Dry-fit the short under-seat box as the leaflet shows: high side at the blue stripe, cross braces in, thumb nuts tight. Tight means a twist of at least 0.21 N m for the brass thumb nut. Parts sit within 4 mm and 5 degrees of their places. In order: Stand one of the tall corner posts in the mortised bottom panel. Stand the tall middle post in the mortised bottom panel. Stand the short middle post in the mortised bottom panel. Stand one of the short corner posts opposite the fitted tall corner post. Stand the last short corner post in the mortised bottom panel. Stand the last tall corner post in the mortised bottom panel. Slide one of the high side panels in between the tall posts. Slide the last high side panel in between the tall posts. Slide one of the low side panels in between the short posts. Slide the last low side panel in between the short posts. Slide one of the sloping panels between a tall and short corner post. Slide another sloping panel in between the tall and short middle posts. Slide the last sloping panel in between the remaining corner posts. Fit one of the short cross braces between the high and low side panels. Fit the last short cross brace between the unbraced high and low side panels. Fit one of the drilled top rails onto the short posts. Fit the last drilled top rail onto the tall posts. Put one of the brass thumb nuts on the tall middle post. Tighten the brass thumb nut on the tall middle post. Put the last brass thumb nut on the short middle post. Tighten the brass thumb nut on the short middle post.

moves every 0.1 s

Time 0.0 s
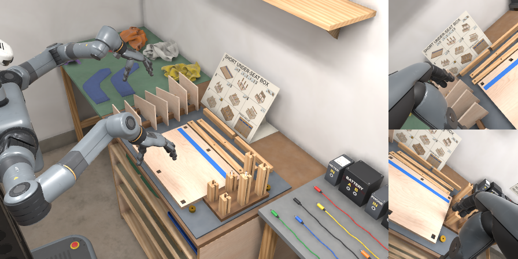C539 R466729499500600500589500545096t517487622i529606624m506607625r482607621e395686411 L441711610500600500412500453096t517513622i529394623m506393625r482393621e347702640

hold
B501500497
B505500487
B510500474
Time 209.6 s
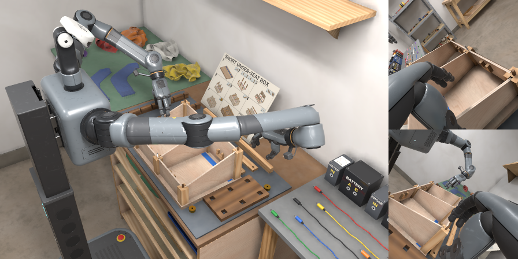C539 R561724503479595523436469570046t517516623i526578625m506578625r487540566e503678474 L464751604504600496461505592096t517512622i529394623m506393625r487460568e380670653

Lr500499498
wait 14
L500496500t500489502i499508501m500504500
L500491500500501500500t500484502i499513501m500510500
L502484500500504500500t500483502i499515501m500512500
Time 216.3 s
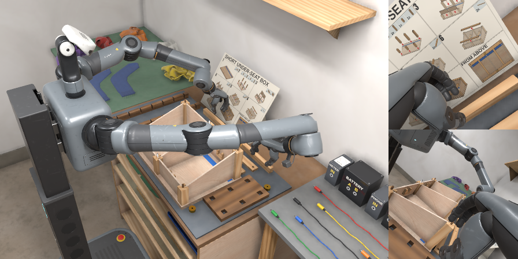C539 R561734503479595523436469570046t517516623i526578625m506578625r487540566e504686474 L533773631496600498416495446032t517478624i526429624m506429625r487459567e432689630

R499522500e500522500 L500522500e500522500
R499515500e500519501 L500515500e499518501
Re501509501 L499506500
hold
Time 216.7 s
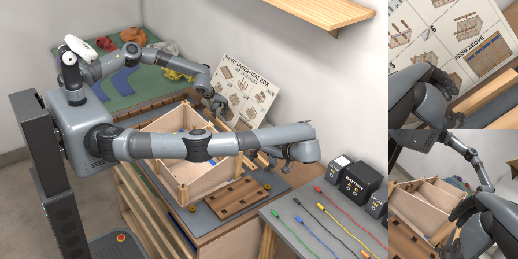C539 R561739503479595523436469570046t517516623i526578625m506578625r487540566e503693474 L533778631496600497416495446032t517478624i526429624m506429625r487459567e432697630

hold
hold
hold
L501504501
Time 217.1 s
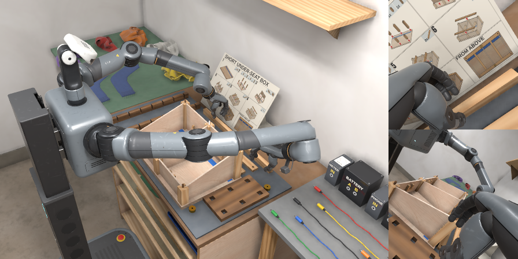C539 R561739503479595523436469570046t517516623i526578625m506578625r487540566e503693474 L533778631496600498416495446032t517478624i526429624m506429625r487459567e432696630

L501507501
R500500500 L500513501
L500518501500501500500
L500520501
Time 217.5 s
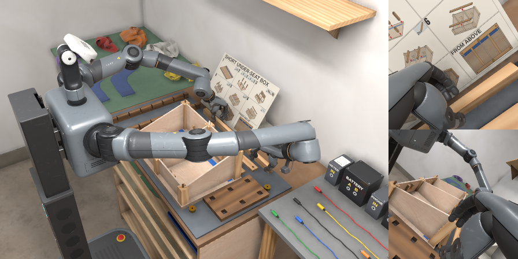C539 R561739503479595523436469571046t517516623i526578625m506578625r487540566e504693474 L533784631496600498415495447032t517478624i526429624m506429625r487459567e433700630

L501518501
L500515500
L500509500
L500504500
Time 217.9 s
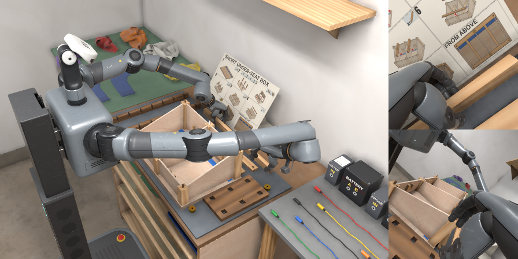C539 R561739503479595523436469570046t517516623i526578625m506578625r487540566e504693474 L533790632496600497415495447032t517478624i526429624m506429625r487459567e434704629

hold
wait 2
Lt500494500i500503500m500505500
hold
Li500504501m500505500
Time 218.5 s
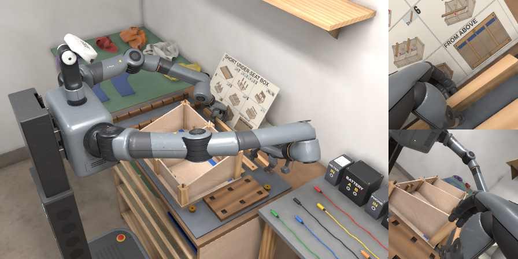C539 R561739503479595523436469570046t517516623i526578625m506578625r487540566e504693474 L533790631496600498415495447026t517474624i526431624m506433625r487459567e434704629

Lt500495500i500503501m500505500
Lt500496500i500504500m500505500
Lt500496500i499507500m500505500
Li499507500m500501500
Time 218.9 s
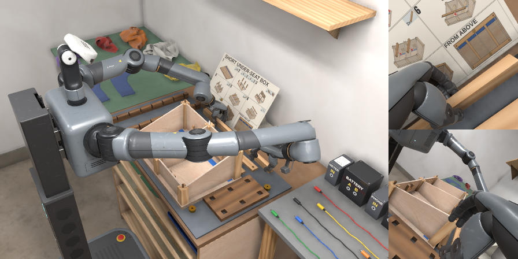C539 R561739503479595523436469570046t517516623i526578625m506578625r487540566e504693474 L533790632496600498415495447017t517470624i525436625m506437625r487459567e434704629

Lt500500499
L499500500t501492498i500503499m500504498
Lt502479493i499508496m500510495r500500497
Lt504468487i499514494m500515493
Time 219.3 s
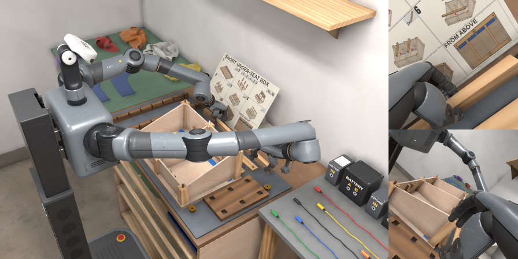C539 R561739503479595523436469570046t517516623i526578625m506578625r487540566e504693474 L533790631496600498415495447015t517469623i525438625m506438624r487459566e434704629

Lt504466485i499516493m500516492r500500497
Lt504468486m500516493r500500497
L500499500r500500497
L500497500i499517494r500500497
